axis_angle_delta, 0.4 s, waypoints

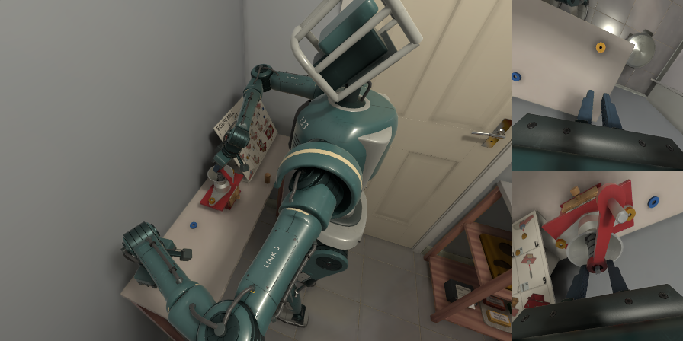R 437 -2 189, 49 -8 -87, 19 98 2, 33. L 382 430 152, -1 0 -100, -15 99 0, 16. Base. Camera 44 593 839, 26 -67 -69, -93 -37 0

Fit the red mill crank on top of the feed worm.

right position: 0.0 0.0 -0.5; rotation: 0.05 1.00 0.00 4.8; gripper: 2.3
left position: 0.0 0.0 0.0
base: 0.0 0.0 0.0
